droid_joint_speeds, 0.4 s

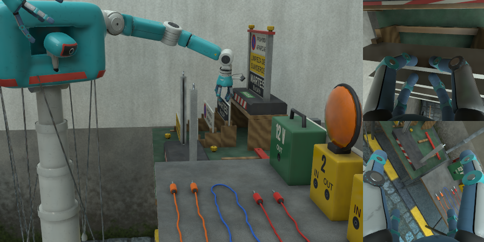R joints 60 66 -22 130 111 -67 91, 340 -119 1296, 13 78 -61, 98 -19 -3, 126, tips 0 -73 123, 72 0 123, 0 72 123, -72 0 123. L joints -6 82 -19 50 -92 70 -28, 170 819 909, -17 12 -98, 97 19 -15, 29, tips 0 21 123, 22 0 123, 0 -21 123, -21 0 123. Torso joints 563. Base. Camera 1538 -579 1300, -75 61 -25, 64 77 0

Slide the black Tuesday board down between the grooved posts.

[0.00, 0.00, 0.00, 0.00, 0.00, 0.00, 0.00, 0.00, 0.000, 0.000, 0.000, 0.000, 0.000, 0.000, 0.000, 0.000, 0.000, 0.000, 0.000, 0.000, 0.13, -0.16, -0.08, -0.22, -0.07, -0.07, -0.12, 0.90, 0.000, -0.010, -0.002, -0.011, 0.000, -0.003, 0.000, 0.011, -0.003, 0.013, 0.000, -0.003, 0.000, 0.000, 0.000, 0.000]
